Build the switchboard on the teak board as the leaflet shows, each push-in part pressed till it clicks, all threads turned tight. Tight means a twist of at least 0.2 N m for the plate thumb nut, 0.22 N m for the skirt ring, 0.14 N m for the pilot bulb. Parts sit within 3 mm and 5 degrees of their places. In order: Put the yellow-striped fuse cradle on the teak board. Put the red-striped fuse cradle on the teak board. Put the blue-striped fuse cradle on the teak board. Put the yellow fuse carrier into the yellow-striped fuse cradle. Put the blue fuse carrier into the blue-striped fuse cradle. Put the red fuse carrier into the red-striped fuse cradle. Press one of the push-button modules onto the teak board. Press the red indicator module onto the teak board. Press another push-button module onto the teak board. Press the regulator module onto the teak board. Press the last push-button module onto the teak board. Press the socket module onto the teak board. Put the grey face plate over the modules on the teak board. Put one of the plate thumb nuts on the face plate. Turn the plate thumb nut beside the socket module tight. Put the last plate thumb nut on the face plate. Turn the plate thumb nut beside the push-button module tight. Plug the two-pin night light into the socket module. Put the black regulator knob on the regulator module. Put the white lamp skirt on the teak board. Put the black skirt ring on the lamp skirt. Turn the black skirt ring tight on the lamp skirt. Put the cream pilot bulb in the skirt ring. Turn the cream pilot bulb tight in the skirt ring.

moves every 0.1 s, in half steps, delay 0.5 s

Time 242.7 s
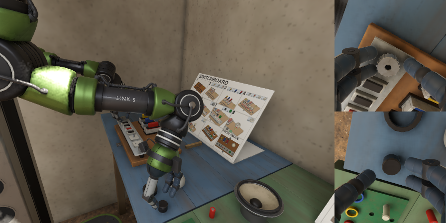C521 R502589332500600500562500578034t500474646i512525646m488525646e432510325 L449585446500600500562500578030t500524645i512477646m488477646e357504418

L495498464
L503498453
L498500444t500498500
L480500446t500495499
L457502461t500493499
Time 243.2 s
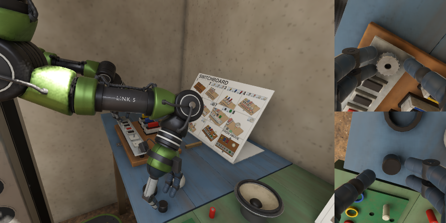C521 R502589332500600500562500578034t500474646i512525646m488525646e432510325 L449584446500600500562500578030t500524645i512477646m488477646e357504419

L443500485t500493499
L446500516
L458500540
L488500552t500501500
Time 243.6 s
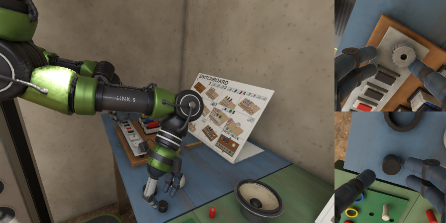C521 R502589332500600500562500578034t500474646i512525646m488525646e432510325 L449584439501600500562499578035t500529646i512477646m488477646e355503425

L515500552t500502500
L542500534t500503500
L556500512
L557498483t500505501
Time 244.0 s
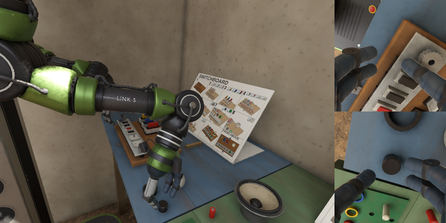C521 R502589332500600500562500578034t500474646i512525646m488525646e432510325 L442584436500600500562500578028t500522645i512477646m488477646e350500429

L551496458t500505501
L521500439t500498500
L488500438t500495499
L458500458t500493499
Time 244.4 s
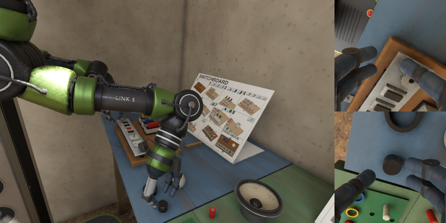C521 R501589332500600500562500578034t500474646i512525646m488525646e432510325 L441584443500600500562500579026t500520644i512477646m488477646e350500419

L441500485t500493499
L443500517t500495499
L458502542t500497500
L491500551t500500501
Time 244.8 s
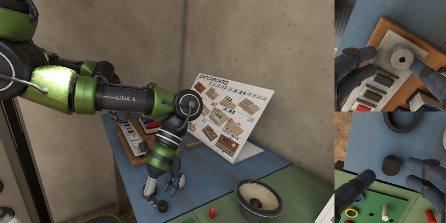C521 R502589332500600499562500578034t500474646i512525646m488525646e432510325 L449584440501600500562500579036t500530646i512477646m488477646e355503424

L518500551t500502500
L542498534t500502500
L555498511t500504500
L555498482t500505501
